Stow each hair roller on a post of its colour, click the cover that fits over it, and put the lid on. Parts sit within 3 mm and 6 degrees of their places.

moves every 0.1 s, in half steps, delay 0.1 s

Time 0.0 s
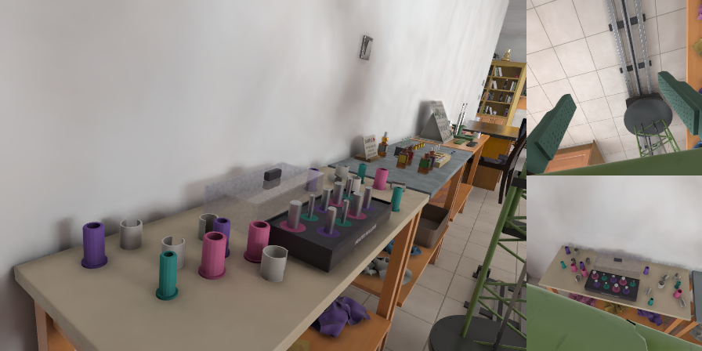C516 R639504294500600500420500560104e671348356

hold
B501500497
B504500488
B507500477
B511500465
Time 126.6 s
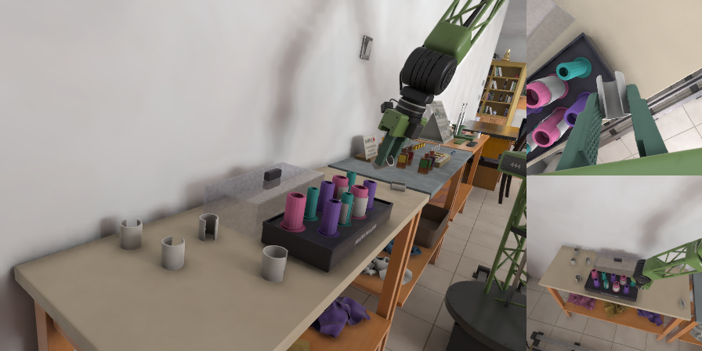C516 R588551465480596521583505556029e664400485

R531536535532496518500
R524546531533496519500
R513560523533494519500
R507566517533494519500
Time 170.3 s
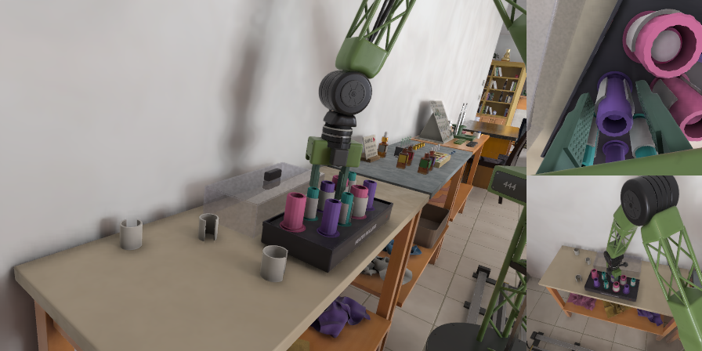C516 R547568434500600500599500515051e592398443

R500466500
R500436500
R488414495
R463412482
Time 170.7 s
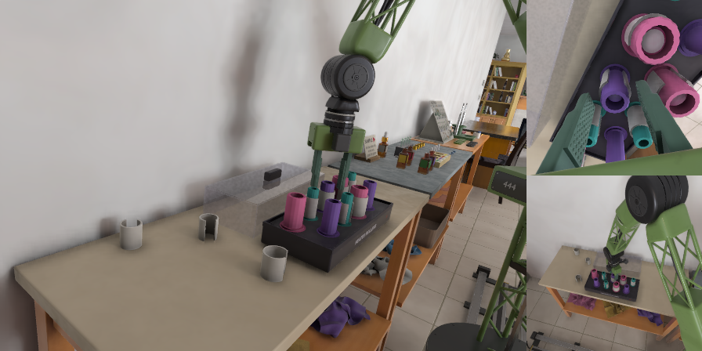C516 R546555434500600500599500515051e600390445

R434436467502498499500
R407470454504494499500
R388500448504492501500
R384516445505490503500
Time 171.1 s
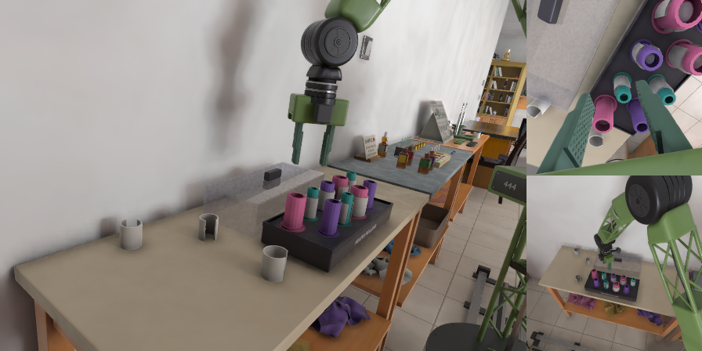C516 R527547425500600502598499519051e598394440

R386518446505490503500
R384520447505490503500
R384522445505490503500
R385520444505488503500
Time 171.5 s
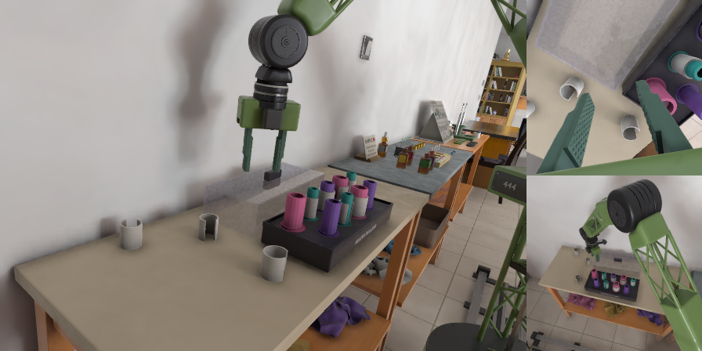C516 R502550413499600506597499526051e585409432

R384520447505488503500
R384520447506490505500
R385522444506490505500
R386526446505490503500
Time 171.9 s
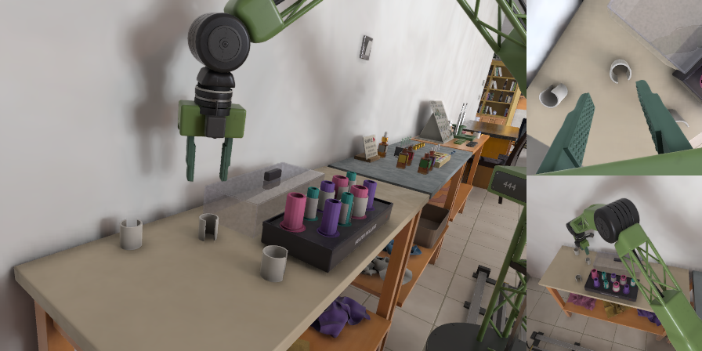C516 R477554402497599510594499534051e572430424

R392534451503490503500
R406544457503492503500
R427548465503494503500
R451554477
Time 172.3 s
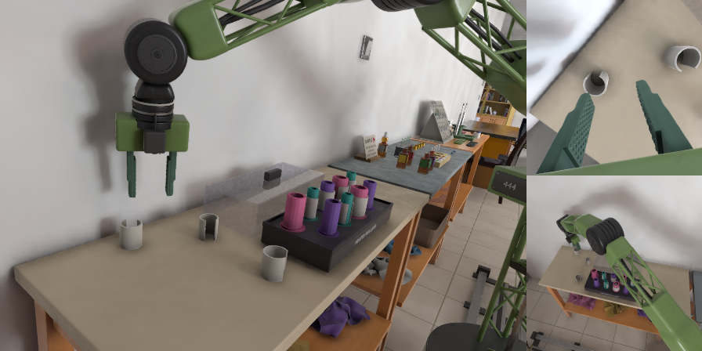C516 R456562392496599513592499539051e561456417

R473548487
R488534495
R495522497
hold
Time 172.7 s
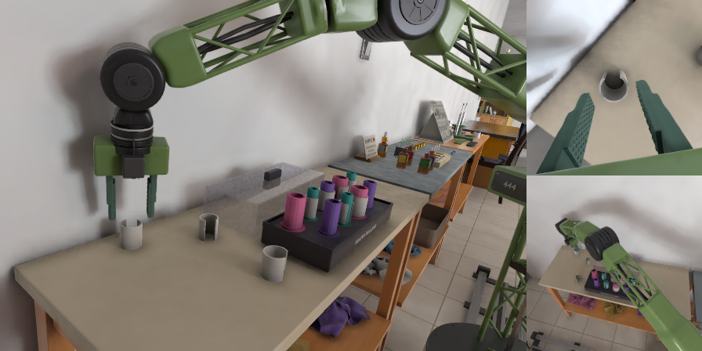C516 R453570391495599513592500539051e558465416

R500502500
hold
hold
R499512502
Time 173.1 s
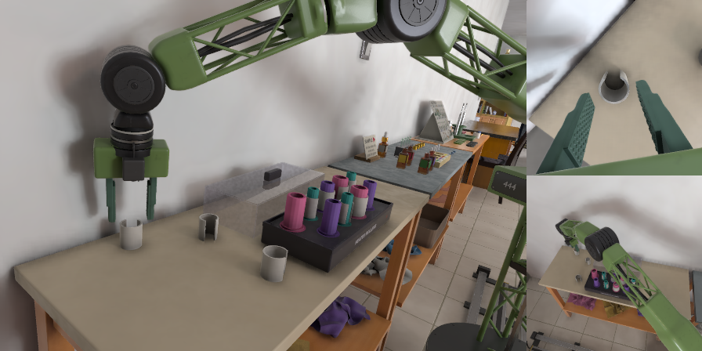C516 R452570391495599513592500540051e558465416

R499526504500498500500
R497538505
R497538505
R499532504
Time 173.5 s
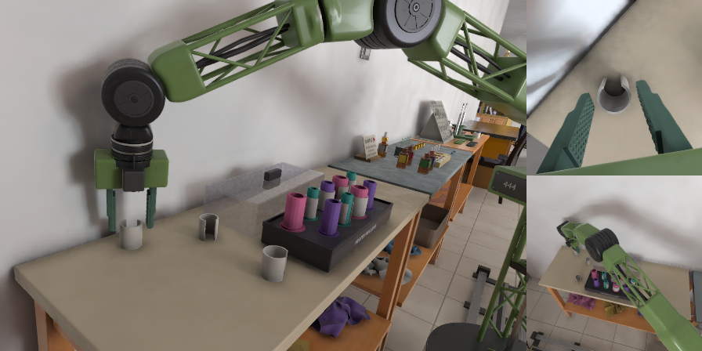C516 R452577392495599513591500540051e557469416

R501520502
R500508500
hold
hold
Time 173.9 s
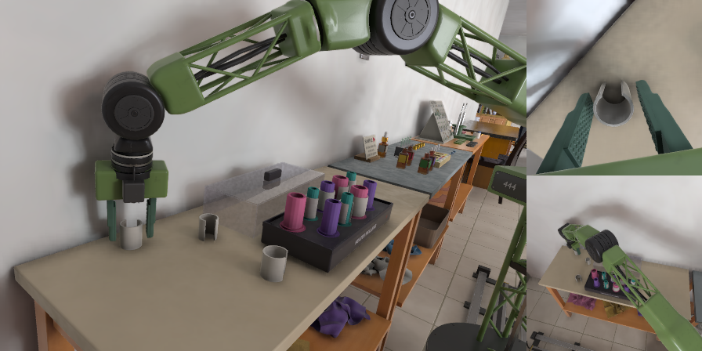C516 R452580392495599513592500540051e556471416

hold
R500500500500500500476
hold
hold
hold
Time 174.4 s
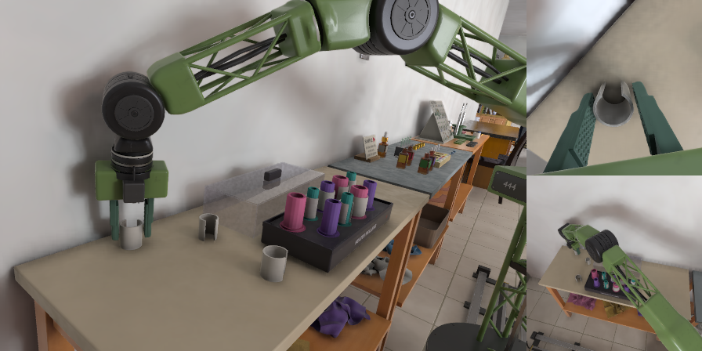C516 R452580392495599513592500540038e556471416

hold
hold
R500492500
R498480501
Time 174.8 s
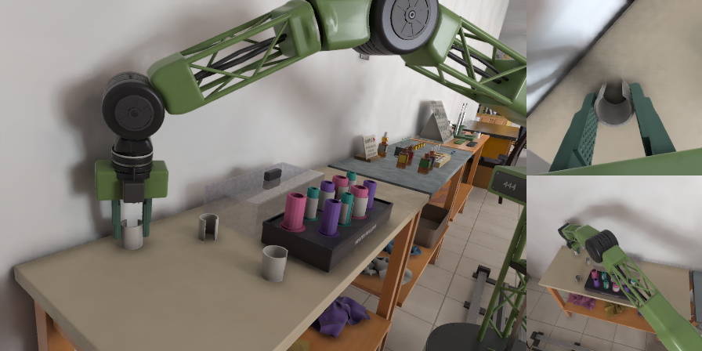C516 R452579392495599513592500540037e556470416

R500456500
R504430501
R521410502
R546404507
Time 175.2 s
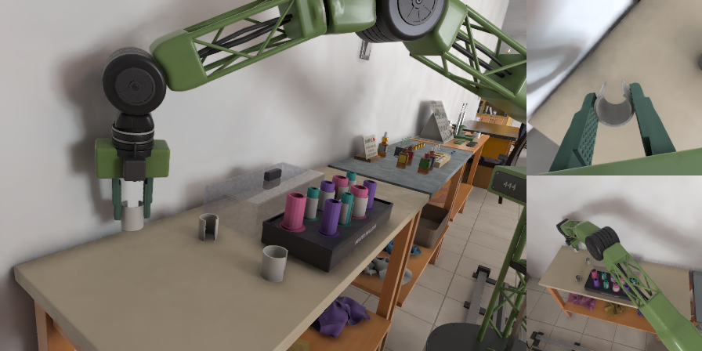C516 R454565392495599513591500540037e560460417

R572416512
R592440514
R605466517
R616480518
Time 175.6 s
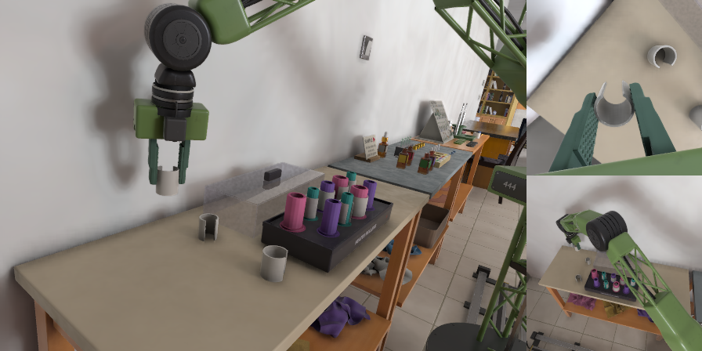C516 R473552395494599513591500540037e572433419

R623486520
R623490520
R623492520
R625494519
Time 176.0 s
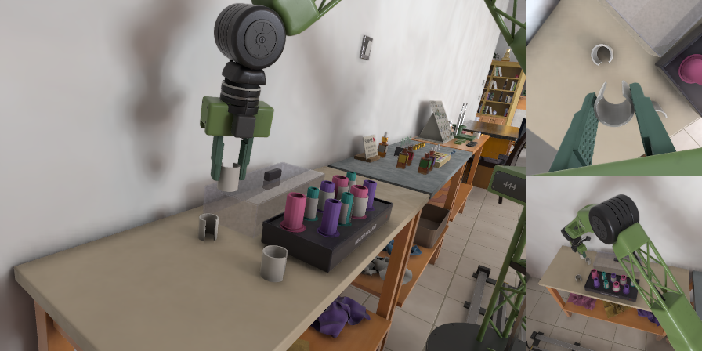C516 R500549399494599512591501540037e586412421

R623492520
R620492519
R616494518
R605498517
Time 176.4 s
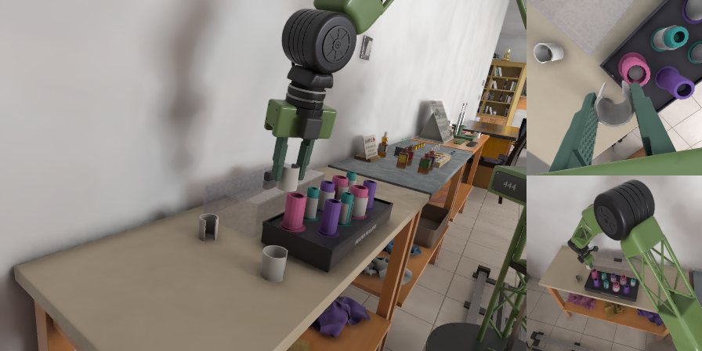C516 R526548403494599512591501540037e600397422

R587504514
R568508511
R550510508
R528512504
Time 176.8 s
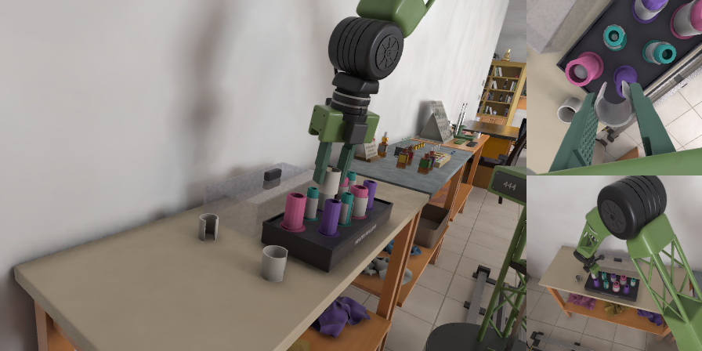C516 R542549405494599513591500540037e606391422

R513512502
R504508501
hold
hold
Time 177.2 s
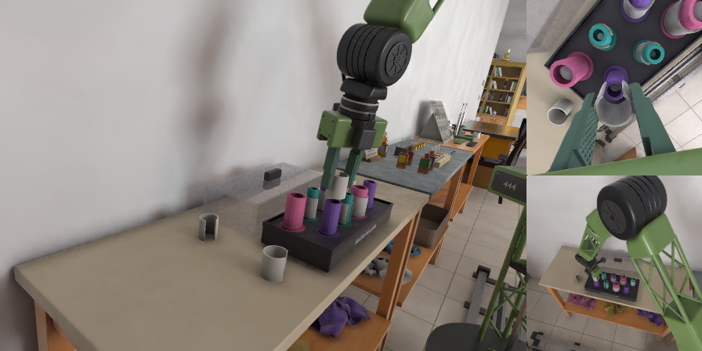C516 R544550405495599513592500540037e606391422

hold
R498506501
R498512499
R498516499
R500518500
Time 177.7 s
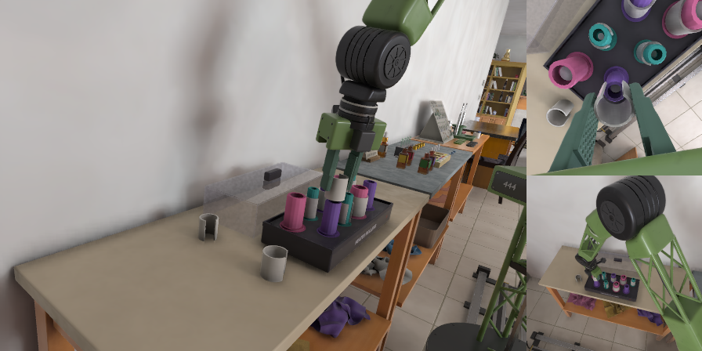C516 R544552405495599513592500540037e605393421

R500528500
R500542500
R500554500
R500556500
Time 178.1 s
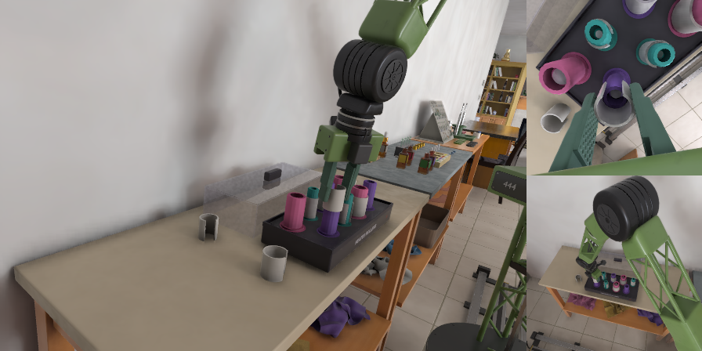C516 R544560405495599513592500540037e600398419

R500542500
R500528500
R500520500
R500522500
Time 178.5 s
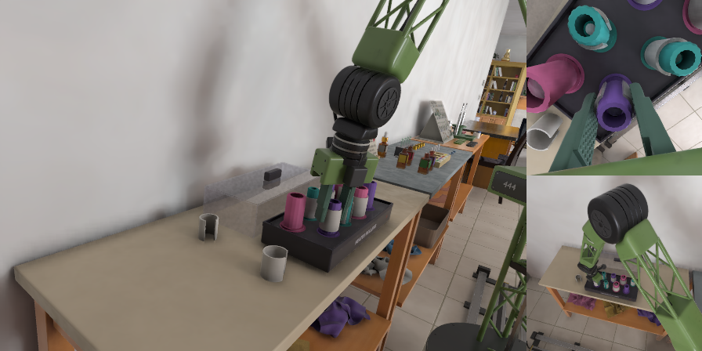C516 R544568405495599513592500540037e596403417

R500522500
R500526500500500500500
hold
hold
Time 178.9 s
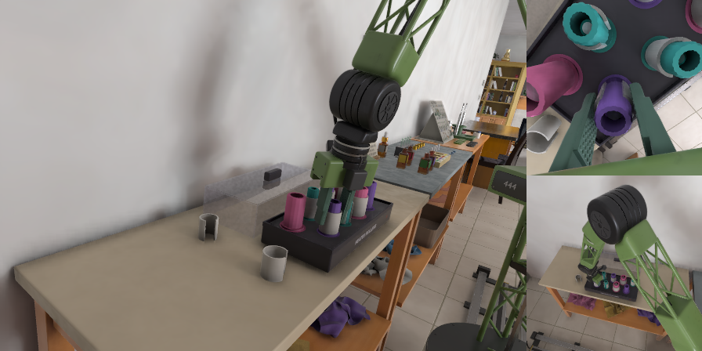C516 R544569405494599513592500540037e595403417

R498514501
R498504501
R500502500
hold
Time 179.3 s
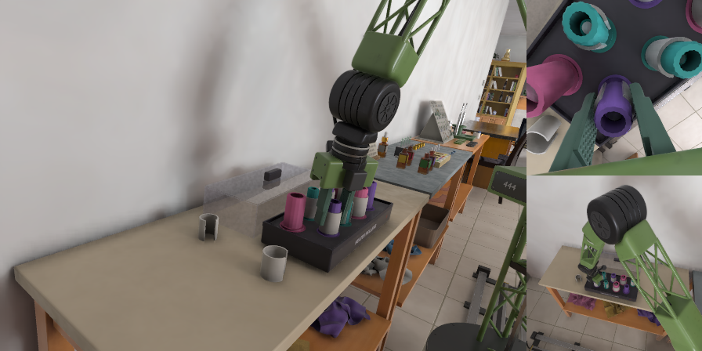C516 R544569405494599513592500540037e596403417

hold
R500502500500500500522
hold
hold
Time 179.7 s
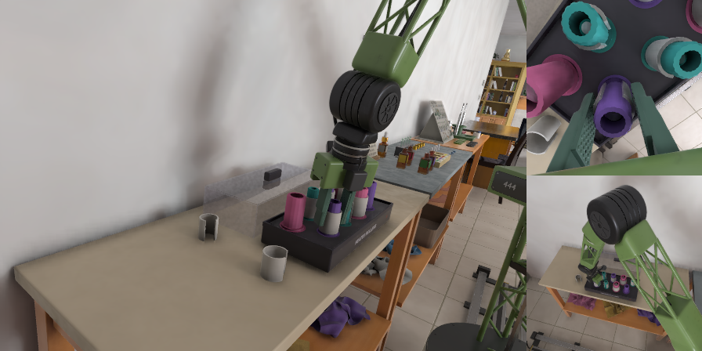C516 R544569405494599513592500540051e595403417

hold
hold
hold
R498492501
R498480501
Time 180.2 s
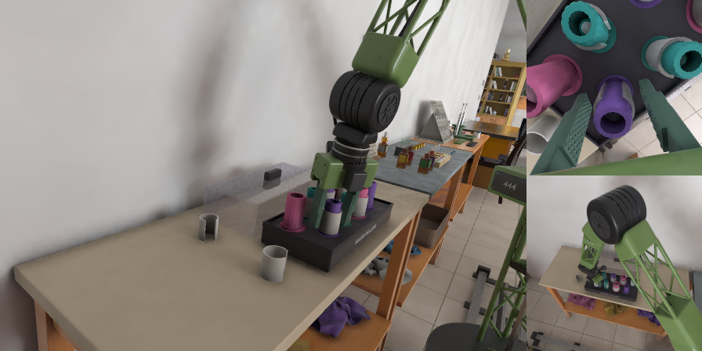C516 R544569405494599513592500540059e596403417

R500460500
R500434500
R491418490499498498500
R473416473498492499500
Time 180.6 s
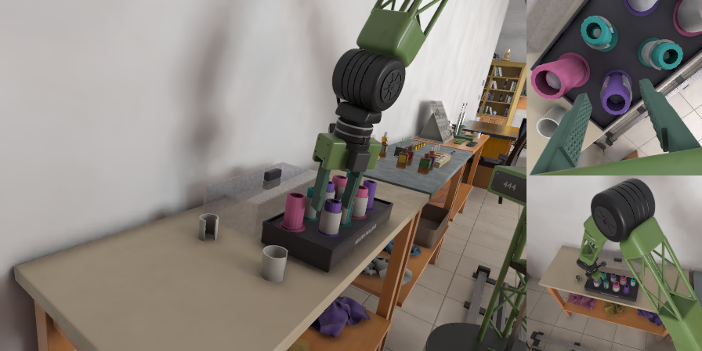C516 R543555405494599512591500541059e603395420

R449442448497482497500
R428478427494468493500
R417516416491460492500
R420540419489458493500
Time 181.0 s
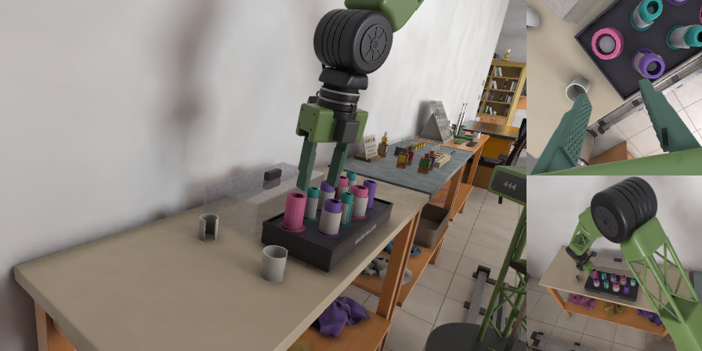C516 R528549390497600507581499559059e600399416

R436556433490460495500
R455570453493464496500
R473572473495474497500
R488564487496484499500
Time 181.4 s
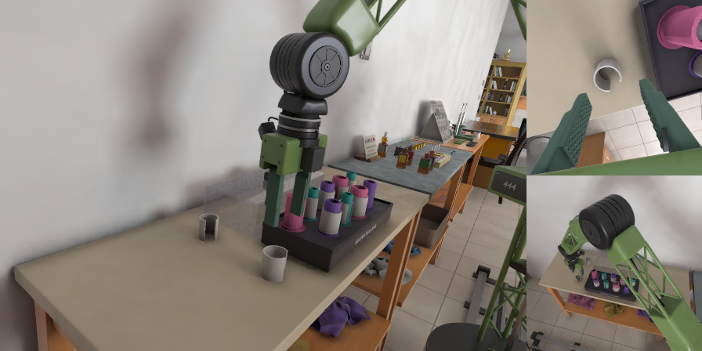C516 R518562380500600501563499578059e589413410

R494548495498492499500
R499530498
R499516498
R500506500
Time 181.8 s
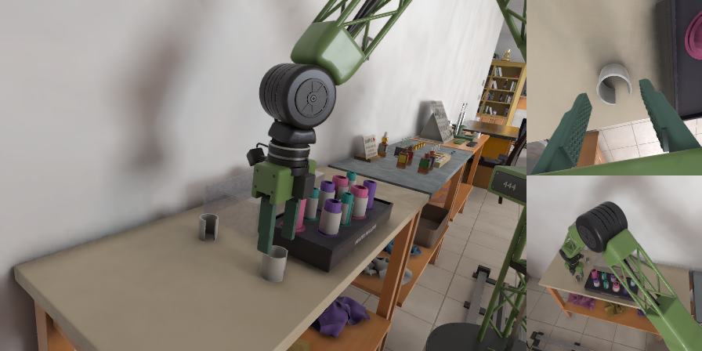C516 R517570379501600500560499580059e586419409

hold
hold
hold
R500512500
R500526500
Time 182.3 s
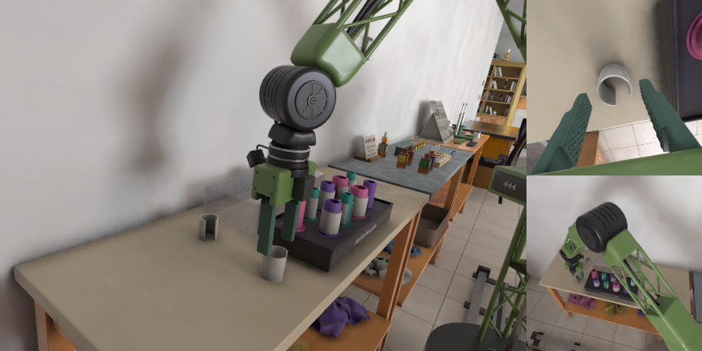C516 R517570379500600500560500580059e585419409

R500536500
R500538500
R500530500
R500518500
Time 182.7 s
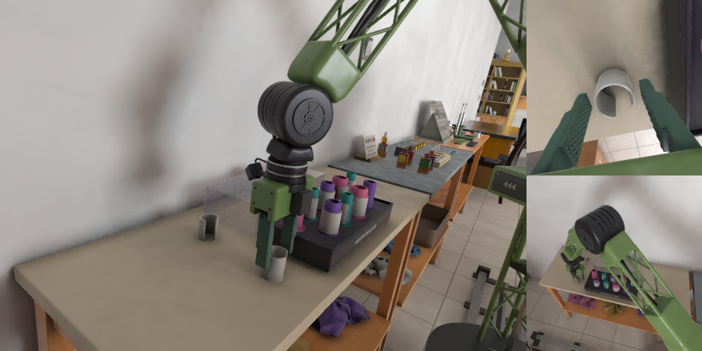C516 R517578379501600500560499580059e582424408

R500508500
hold
hold
hold
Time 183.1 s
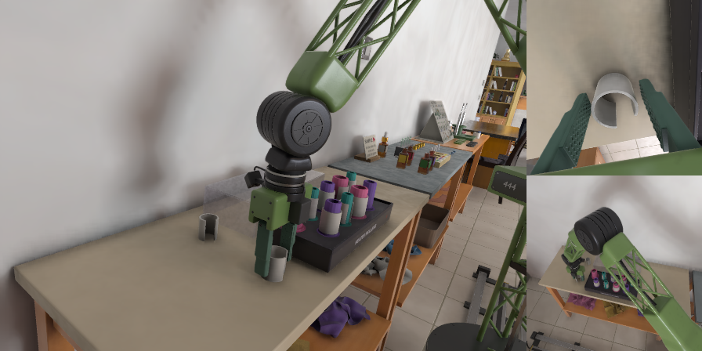C516 R517579379500600500560500580059e582425407

R500500500498500501475
hold
hold
hold
hold
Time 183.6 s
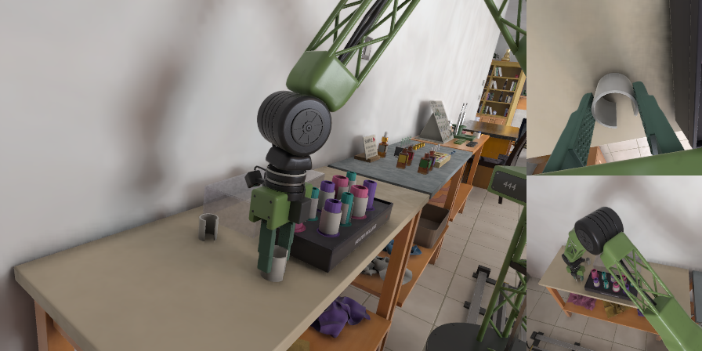C516 R517579379500600499560500580044e582425408

hold
R500492500
R500480500
R502458499
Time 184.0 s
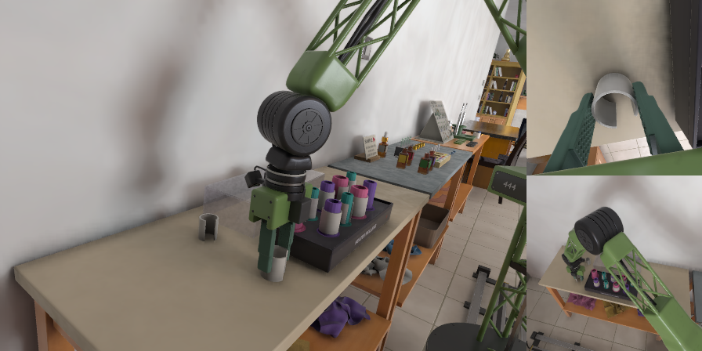C516 R517578379500600499560500580043e582423408

R500432500
R502406506
R505390515
R511396538
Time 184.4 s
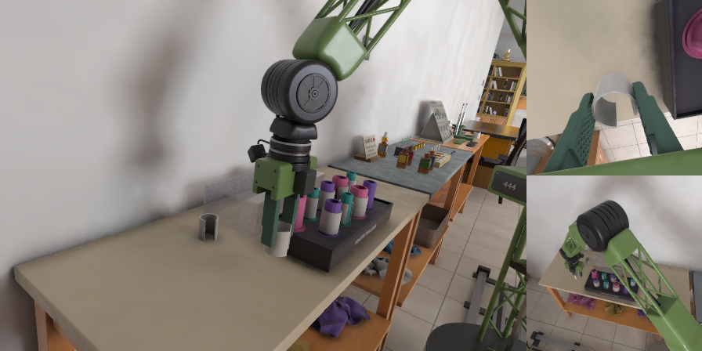C516 R517562380500600499560501580043e590411412

R522418567
R527452586
R529480590
R525502578
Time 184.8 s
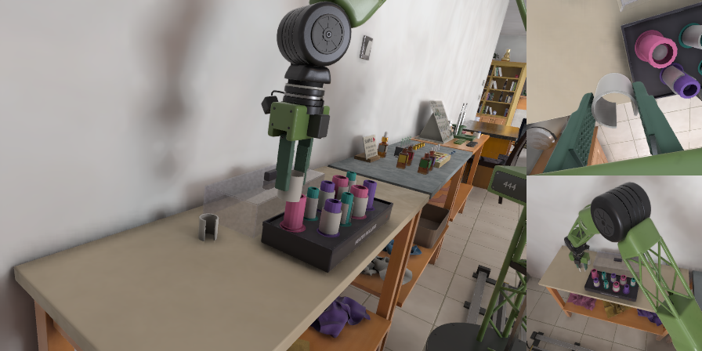C516 R522547395500600499560501580043e597398424

R520512561
R512516540
R507516523
R503512510
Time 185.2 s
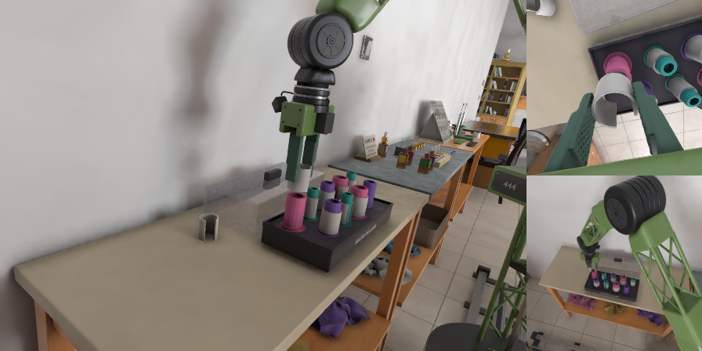C516 R526549407500600499560501580043e597397429

hold
hold
hold
R499508498
R498516499
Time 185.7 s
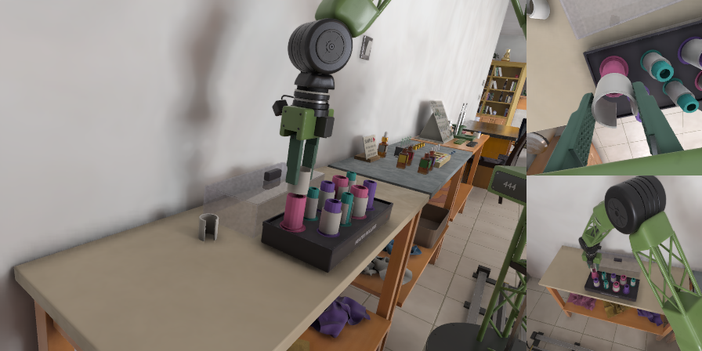C516 R527550407500600499560500580043e596398429

R498524499
R500530500
R500550500
R500564500
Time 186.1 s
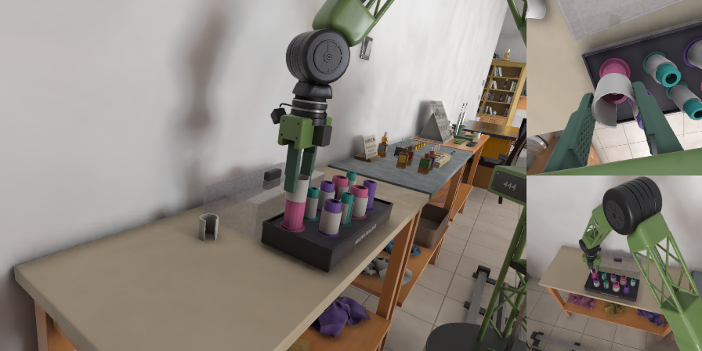C516 R526556407500600499560500580043e592402428

R500558500
R500540500
R500528500
R500526500
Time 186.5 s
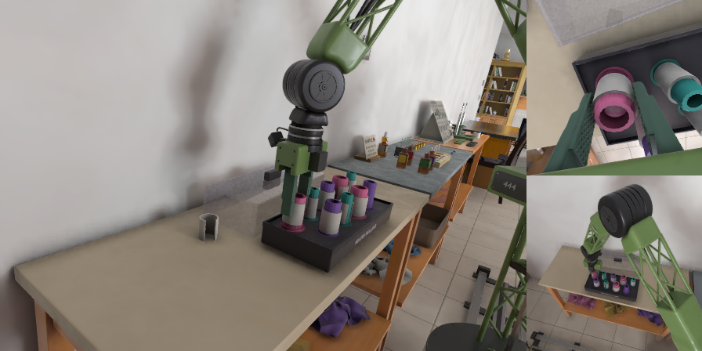C516 R526568407500600499560500580043e587408427

R500522500
R500526500
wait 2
R500516500
R500506500
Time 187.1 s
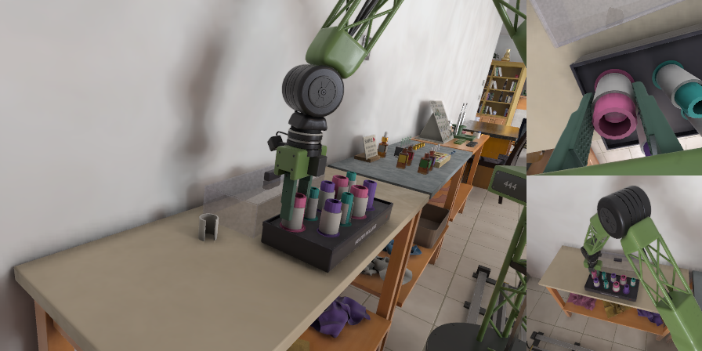C516 R526568407500600500560500580043e587409426

R500504500
hold
hold
R500500500
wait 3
R500500500500500500511
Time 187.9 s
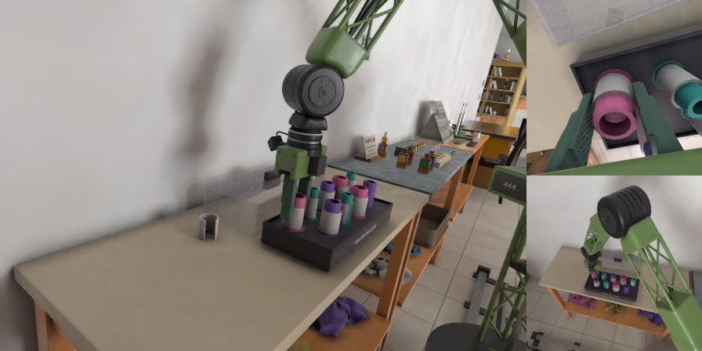C516 R526568407500600499560500580043e587408427

hold
hold
hold
R500496500
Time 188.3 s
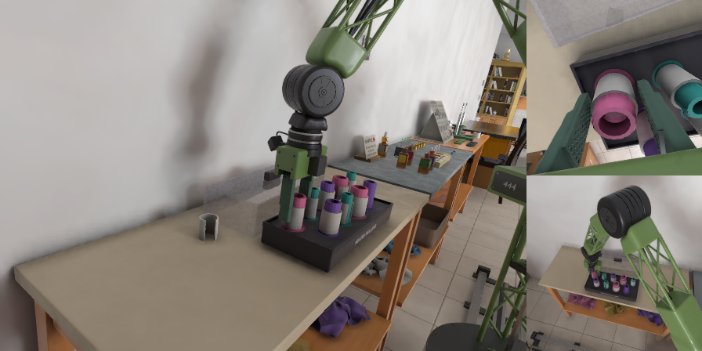C516 R526568407500600499560500580054e587408427

R500486500
R500466500
R500438500
R489420499
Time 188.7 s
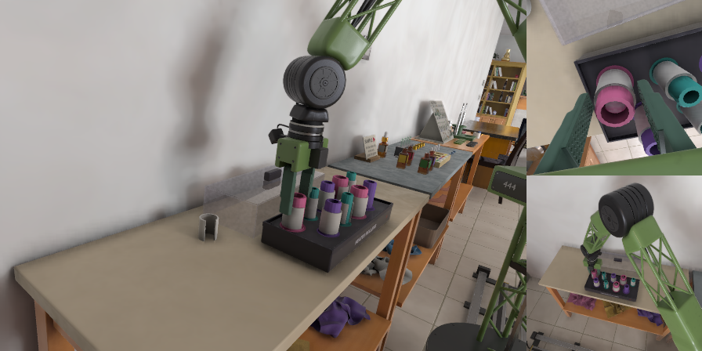C516 R526560407500600499560500580054e591404428

R462418499502502499500
R433442499502508499500
R403482497500516500500
R386518496500520500500
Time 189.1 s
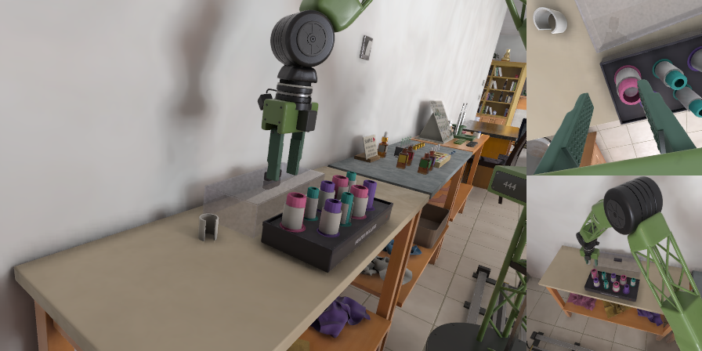C516 R513548407500600500565500576054e591403430

R384544495500520500500
R396554495501520502500
R415562496499518502500
R439566497498514501500
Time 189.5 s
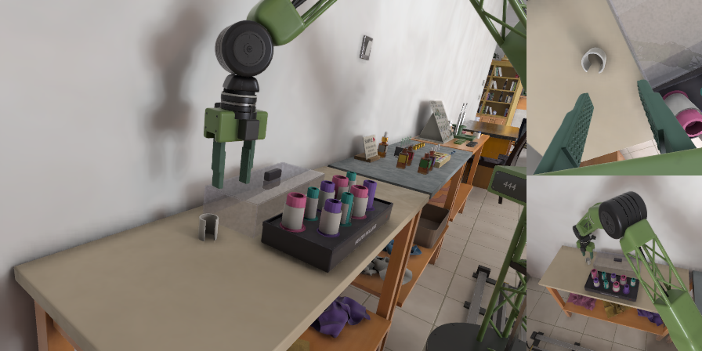C516 R490558406500600500575500566054e576421429

R465562500500510500500
R481552499
R491534498
R498520501
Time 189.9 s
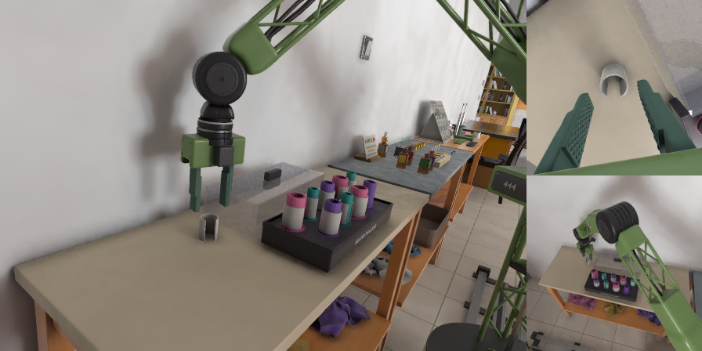C516 R485569406501600500578499563054e570431428

hold
hold
hold
R500514500
R500526500
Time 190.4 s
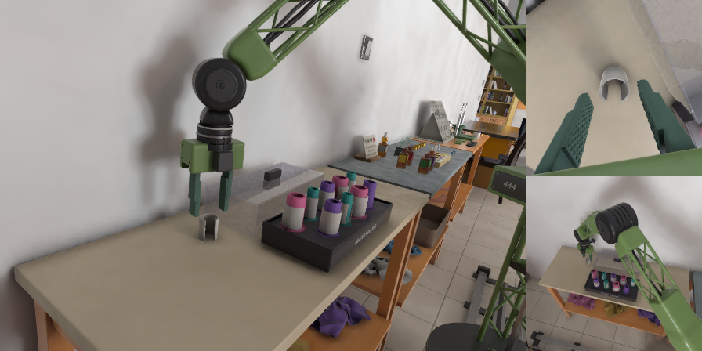C516 R485570406500600500578500563054e569432428

R499538498
R502538499
R500530500
R500518500
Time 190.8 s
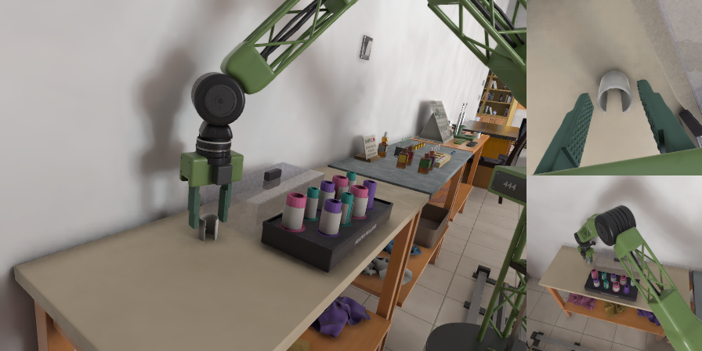C516 R485578406501600500578500563054e567437428

R500508500
R500504500
hold
hold
